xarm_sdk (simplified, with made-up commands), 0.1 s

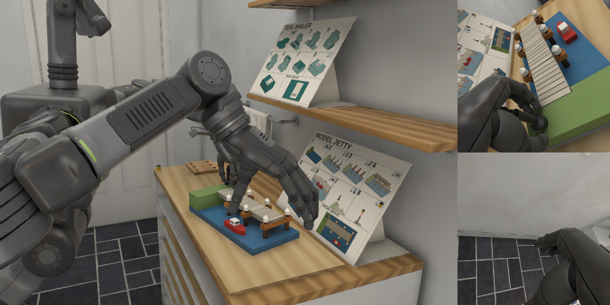R 399 -422 1053, 0 0 -100, 91 -42 0, 96, tips 15 -12 123, 21 106 124, 4 106 125, -13 107 122, -28 104 102. L 463 273 846, 0 0 -100, -49 87 0, 34, tips 15 -22 124, 24 -72 125, 6 -71 125, -10 -40 63, -22 -39 58. Base. Camera 242 -919 1295, 18 95 -27, 98 -18 0
right.set_servo_cartesian([399.4, -422.0, 1053.1, -179.9, 0.0, 65.0])
right.set_gripper_position(850)
right.move_thumb(15.0, -12.0, 123.1)
right.move_index(21.1, 105.6, 124.2)
right.move_middle(4.0, 106.3, 125.3)
right.move_ring(-12.5, 106.7, 121.6)
right.move_little(-28.1, 104.4, 102.2)
left.set_servo_cartesian([462.8, 273.3, 846.4, 179.8, 0.0, -150.3])
left.set_gripper_position(304)
left.move_thumb(14.8, -22.4, 124.4)
left.move_index(23.8, -72.1, 125.3)
left.move_middle(6.4, -71.4, 125.2)
left.move_ring(-9.9, -39.8, 62.7)
left.move_little(-21.6, -39.0, 57.5)
base.move(0.0, 0.0, 0.0)

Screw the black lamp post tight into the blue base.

right.set_servo_cartesian([399.4, -422.0, 1053.3, -180.0, 0.0, 65.0])
left.set_servo_cartesian([461.8, 273.2, 846.8, 179.7, 0.0, -133.3])
left.set_gripper_position(287)
left.move_thumb(14.8, -23.2, 124.4)
left.move_index(24.1, -70.7, 125.0)
left.move_middle(6.4, -71.2, 125.3)
left.move_ring(-10.3, -40.3, 64.9)
left.move_little(-21.3, -39.0, 58.1)
base.move(-0.1, -0.1, 0.0)
